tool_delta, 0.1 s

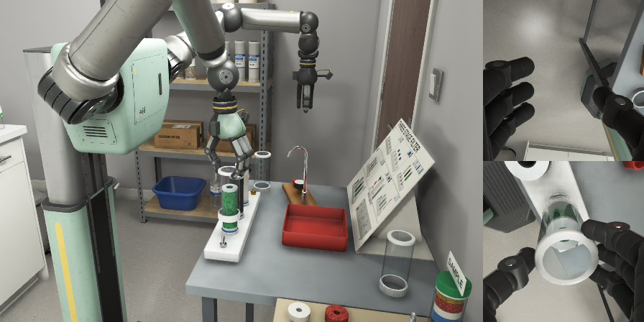R -31 366 943, 5 100 -3, 87 -6 -50, 49, tips 0 -31 144, 23 24 146, 0 35 147, -23 29 146. L 247 326 1502, 0 100 -1, -9 -1 -100, 52, tips 0 36 145, 23 -33 147, 0 -34 146, -23 -34 146. Base. Camera 1429, 0 34 94, 100 0 0

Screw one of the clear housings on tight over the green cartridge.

R500499524500500500485t500526492i500493499m500478495r500485496 L501500500500500500501t500501500i500500500m500500500r500500500 B500500500
